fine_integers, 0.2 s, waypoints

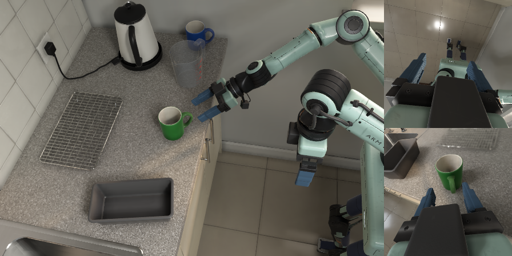R 635 -124 96, 79 44 -43, 48 -87 0, 62. L 323 165 345, 0 0 -100, 0 -100 0, 94. Camera 414 606 1066, 19 -55 -81, -97 -22 -8
63534,-12366,9628,-23710,-6129,-15021,6241,32318,16476,34477,-31413,-10,-29,9400

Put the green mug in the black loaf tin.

64016,-13251,8128,-23701,-6105,-14995,6241,32324,16526,34472,-31408,-9,-27,9400
